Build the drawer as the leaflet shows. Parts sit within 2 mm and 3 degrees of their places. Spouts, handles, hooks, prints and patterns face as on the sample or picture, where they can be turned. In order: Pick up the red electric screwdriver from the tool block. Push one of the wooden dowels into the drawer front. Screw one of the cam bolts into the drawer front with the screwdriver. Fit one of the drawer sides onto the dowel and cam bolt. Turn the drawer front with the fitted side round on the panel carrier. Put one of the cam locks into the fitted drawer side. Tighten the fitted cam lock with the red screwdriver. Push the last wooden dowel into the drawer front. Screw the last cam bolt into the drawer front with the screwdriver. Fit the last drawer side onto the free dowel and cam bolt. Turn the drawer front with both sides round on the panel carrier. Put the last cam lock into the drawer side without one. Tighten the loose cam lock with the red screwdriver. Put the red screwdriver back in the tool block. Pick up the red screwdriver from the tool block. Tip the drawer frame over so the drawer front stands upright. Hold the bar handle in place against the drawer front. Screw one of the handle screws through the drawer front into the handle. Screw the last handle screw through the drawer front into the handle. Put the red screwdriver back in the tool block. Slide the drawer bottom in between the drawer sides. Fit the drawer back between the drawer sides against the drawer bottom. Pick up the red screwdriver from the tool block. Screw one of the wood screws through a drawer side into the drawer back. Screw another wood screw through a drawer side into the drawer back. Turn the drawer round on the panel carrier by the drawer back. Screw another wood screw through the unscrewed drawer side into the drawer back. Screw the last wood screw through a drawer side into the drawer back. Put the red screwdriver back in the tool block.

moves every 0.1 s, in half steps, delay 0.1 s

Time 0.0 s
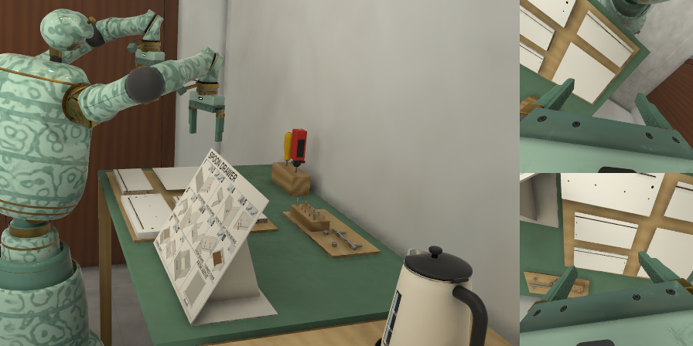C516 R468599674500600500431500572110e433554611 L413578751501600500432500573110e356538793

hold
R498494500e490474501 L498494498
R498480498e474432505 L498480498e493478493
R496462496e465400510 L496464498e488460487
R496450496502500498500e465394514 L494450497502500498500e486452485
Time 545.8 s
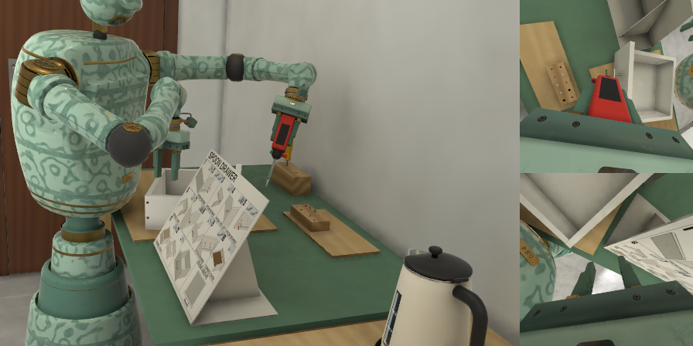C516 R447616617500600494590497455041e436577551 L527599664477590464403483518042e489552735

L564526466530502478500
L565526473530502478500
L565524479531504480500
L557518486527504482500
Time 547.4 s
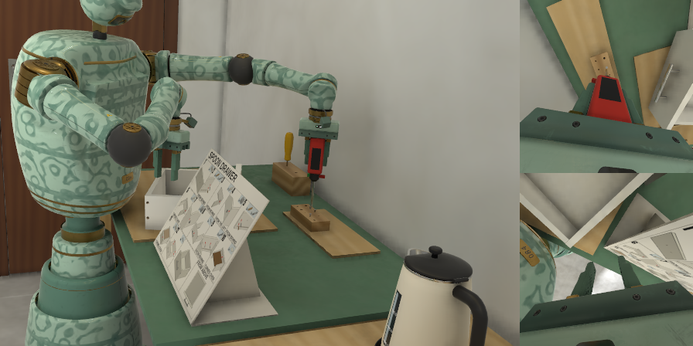C516 R447616617500600494590497455041e436577551 L550611656500600501402500518042e493550700

L497514499
L498510501
L498504501
L498502501
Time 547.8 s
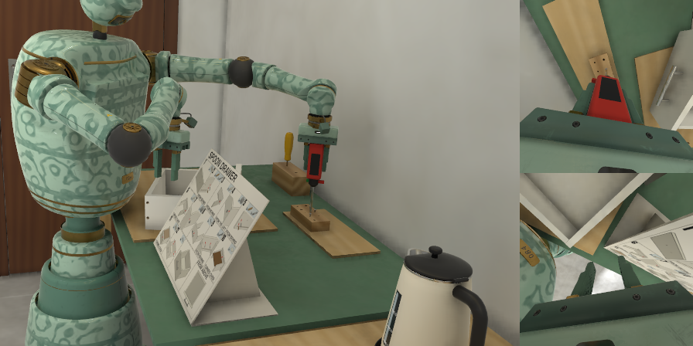C516 R447615617500600494590497455041e436577551 L549614656500600501402500518042e493553700

L498502501
hold
hold
L500500500
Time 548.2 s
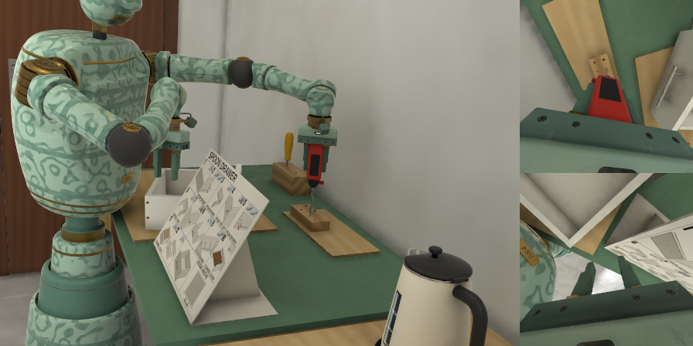C516 R447615617500600494590497455041e436577551 L549615656500600501402500518042e493553701

hold
hold
L498502501
hold
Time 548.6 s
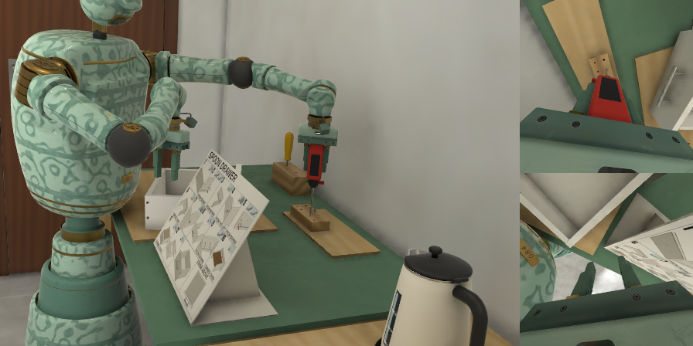C516 R447615617500600494590497455041e436577551 L549615656500600501402500518042e493553700

L498504501
hold
hold
L500488500
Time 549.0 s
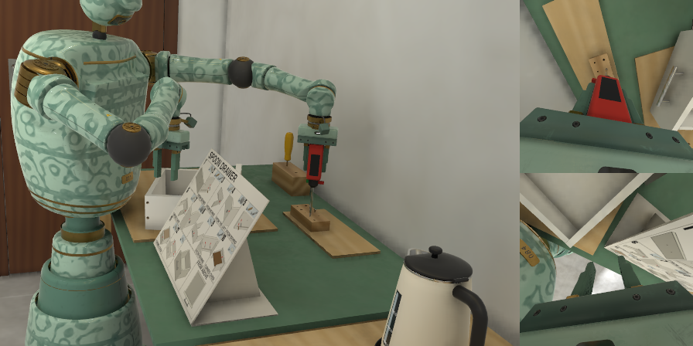C516 R447615617500600494590497455041e436577551 L549615656500600501402500517042e493553700

L500472500
L500454500
L496448501
L498448505
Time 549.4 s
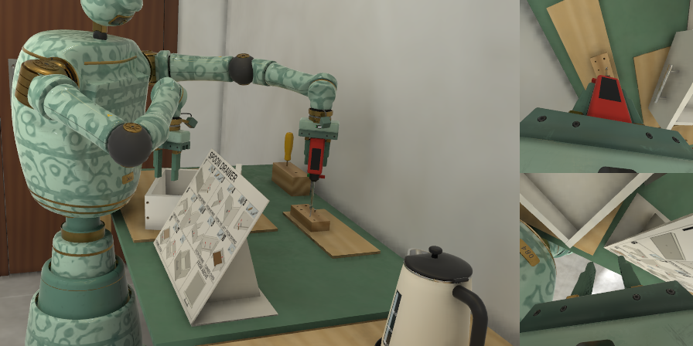C516 R447615617500600494590497455041e436577551 L549608656500600501402500518042e493549701

L501450508
L502458510
L499468509
L499480504
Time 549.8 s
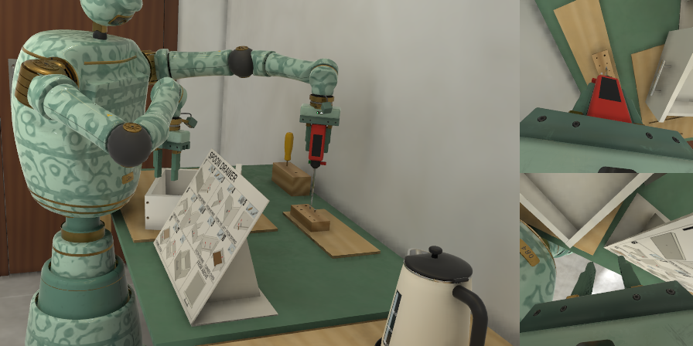C516 R447615617500600494590497455041e436577551 L550599658500600501402500518042e492544702

hold
hold
hold
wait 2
B499500501
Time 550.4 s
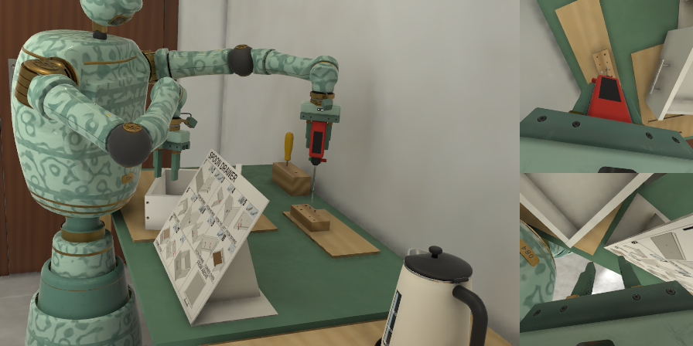C516 R447615617500600494590497455041e436577551 L550599658500600501402500518042e492544701

B496503508
L496496501 B489507522
L496496506499500498500 B480512538
B472516551
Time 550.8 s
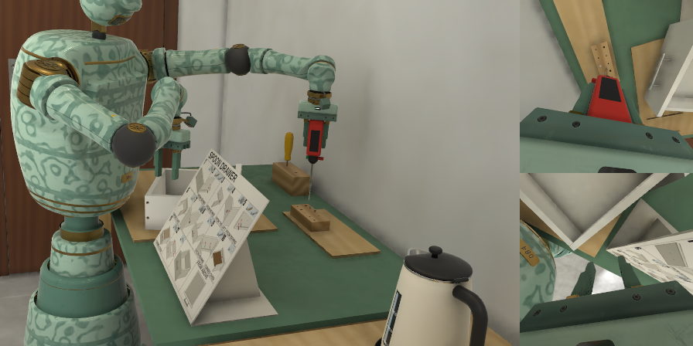C516 R447616622500600495591498459041e437577554 L547599667500600501401500513042e489544706

B467519561
B463521568
B462522571
B462522570
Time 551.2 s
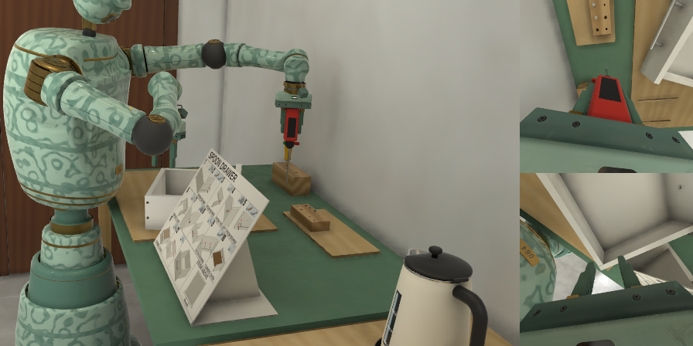C516 R439616652502600495598497480041e445577585 L528599717500600501400501492042e461544745

B464520566
B469518557
B476514545
B484510532
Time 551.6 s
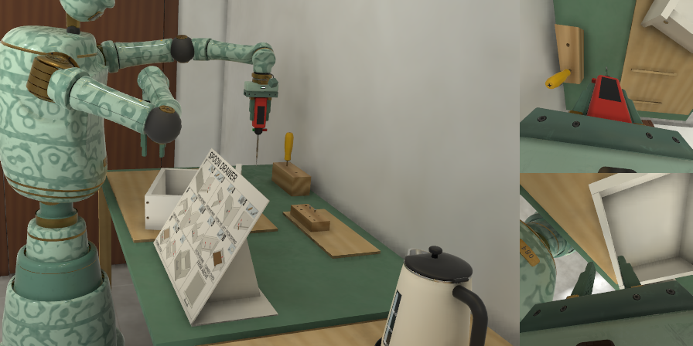C516 R429615672503600495600497495041e446577604 L506598751501600501403501476042e439544766

B492505516
hold
hold
L500496498
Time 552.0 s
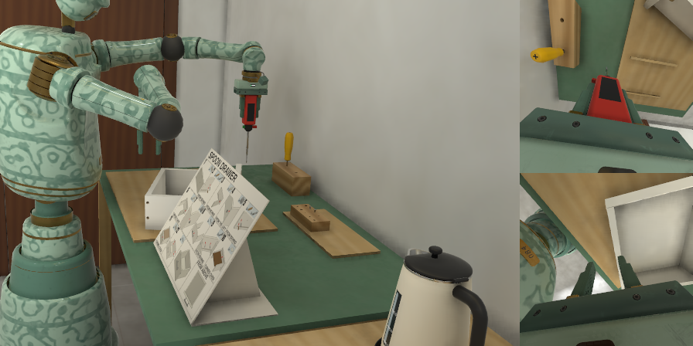C516 R427616676503600495600497500041e446577612 L501599758500600501404501472042e430544773

hold
hold
hold
hold
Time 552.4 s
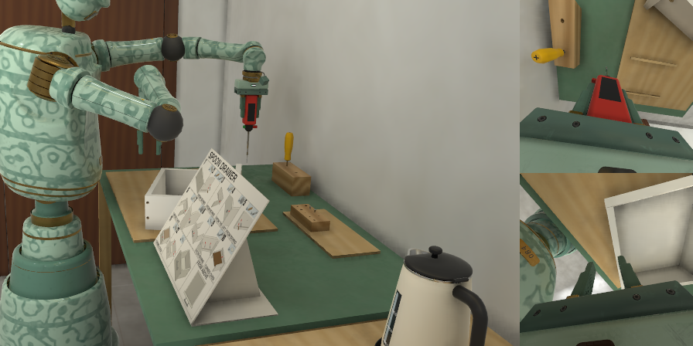C516 R427615677503600495600497500041e446577612 L501599758500600501404501472042e430544773

R507504489502500500500 L494500497494502499500
R515512476504500500500 L490506497486502498500
R520518466504502500500 L485510494478504498500
R524524463504502498500 L481514494472504497500
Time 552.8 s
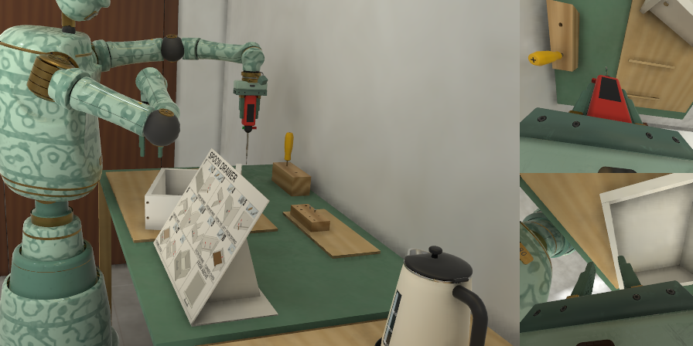C516 R429617673502600497600498499041e444580608 L500600758501600494404500473042e429545775

R522532466504500498500 L474520495466506496500
R515536476504500500500 L468526494464506496500
R508534487 L464530496462506496500
R503526494 L460532495462506496500
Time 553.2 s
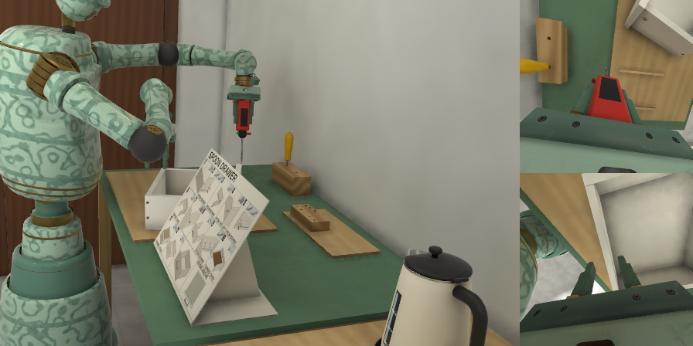C516 R433624667502600500600498499041e438588598 L494605756504595470402497478042e423551788

R500514498 L456534497462506496500
L452538497464506496500
L448540498464506496500
L442542497462506496500
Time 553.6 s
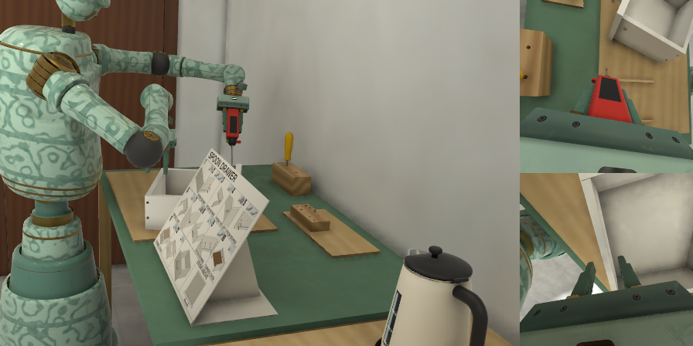C516 R434627667502600500600498499041e436592597 L483614756505582443401495484042e410564802

L440542499462506496500
L437544501462506496500
L433546503462506496500
L429546502464506496500
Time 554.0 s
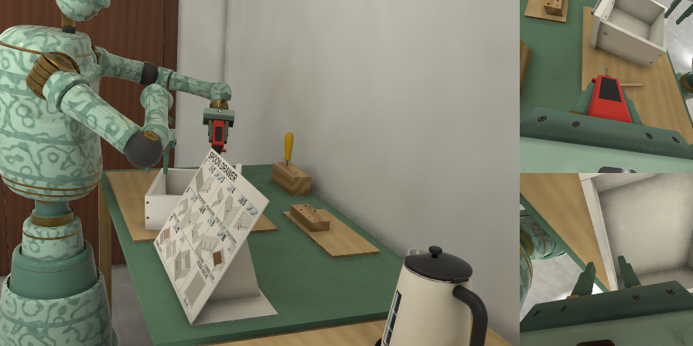C516 R434627667502600500600498499041e436592597 L472623756505565425401495489042e401573808

L425546502464506496500
L423544501462508496500
L419546503462508496500
L419544503464506496500
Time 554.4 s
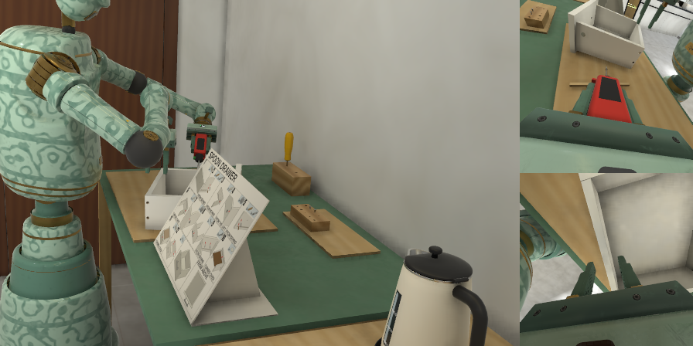C516 R434627667502600500600498499041e436592597 L454634756502539408400497497042e387584811

L417544503464506496500
L418540499466506494500
L434532482474506495500
L454524465482504498500
